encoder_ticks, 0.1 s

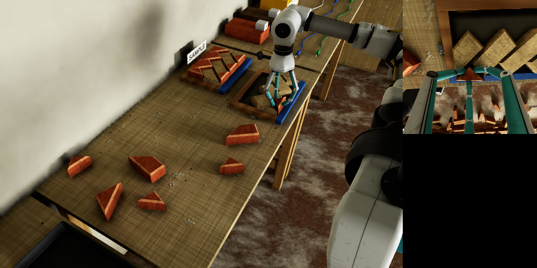R joints 90 87 -77 98 -92 99 -53, 439 -500 52, -7 -4 -100, -44 -90 7, 28, tips 0 -20 202, 18 7 199, -19 9 200. Torso joints 233. Base. Camera 110 427 774, 43 -59 -69, -81 -59 0
3077,3037,1170,3167,1003,3175,1450,28,0,-20,202,18,7,199,-19,9,200,233,0,0,2048

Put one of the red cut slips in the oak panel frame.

3080,3033,1173,3169,1004,3182,1454,13,0,-19,201,3,-2,194,-4,-3,194,233,0,0,2048
